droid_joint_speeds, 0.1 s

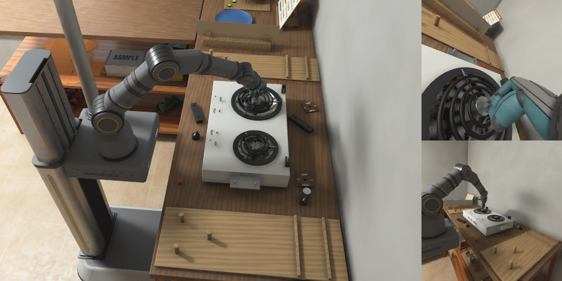R joints -13 41 16 82 14 25 -39, 553 283 108, 0 1 -100, 65 76 1, 0, tips 18 37 68, 15 38 104, 5 37 63. Torso joints 569. Base. Camera 480 -885 1140, -6 67 -74, 100 9 0

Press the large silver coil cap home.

[0.01, 0.05, 0.02, 0.04, 0.00, -0.08, -0.03, 1.00, 0.000, 0.000, 0.000, 0.000, 0.000, 0.000, 0.000, 0.000, 0.000, -0.001, 0.000, 0.000, 0.00]
